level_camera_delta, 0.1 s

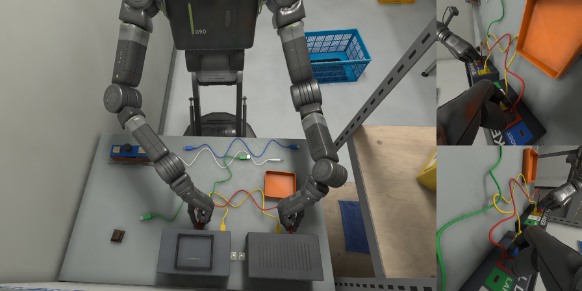R -82 840 151, -12 66 -74, 98 21 3, 0, tips 16 37 124, 16 57 127, 6 45 63, -10 43 56, -22 42 51. L 209 838 141, 7 70 -71, 97 -21 -11, 0, tips 14 -38 125, 16 -57 126, 6 -45 63, -10 -43 56, -22 -42 51. Base. Camera 901, -2 89 46, 100 3 0

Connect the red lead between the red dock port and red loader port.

R499500499500500500500t503519493i504480492m500500501r500500500l500500500 L500499497500500500500t501480492i503520492m500500500r500500500l500500500 B500500500
